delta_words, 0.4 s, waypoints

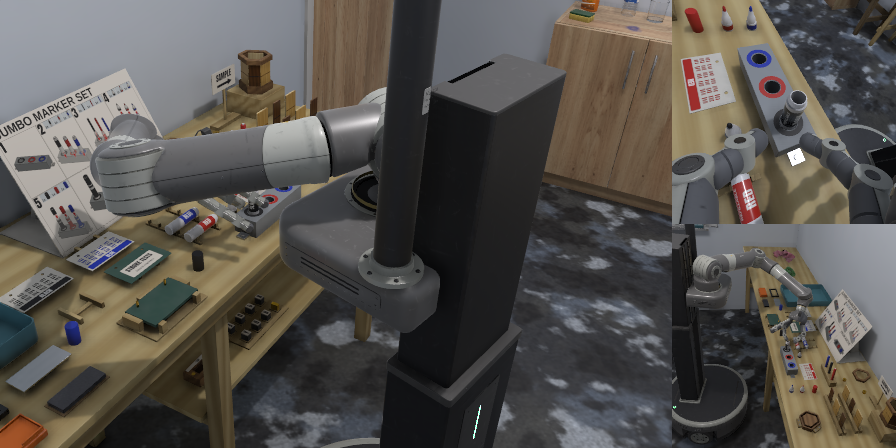R -205 824 1354, 63 68 37, 59 -10 -80, 32, tips 0 -29 176, 30 124 157, 0 27 178, -30 124 157. Camera 1717, 2 55 84, 100 -4 0

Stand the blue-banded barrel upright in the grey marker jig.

R left 61 up 10 away 10 tipnear 23 ccw 4 tipleft 17 open 1t500500500i500500500m500500500r500500500
